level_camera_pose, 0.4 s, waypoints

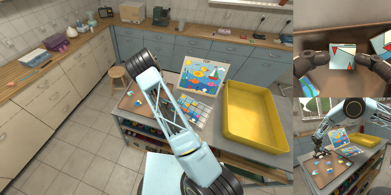R 63 827 851, 14 97 20, 88 -3 -48, 41, tips 0 -33 158, 30 124 158, 0 31 161, -30 124 158. Base. Camera 843, 0 78 63, 100 0 0
R516707463514597520588497452041t500500500i500500500m500500500r500500500 B500500500

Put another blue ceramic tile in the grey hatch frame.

R516705463515597519588496452026t500503499i500494505m500497499r500494505
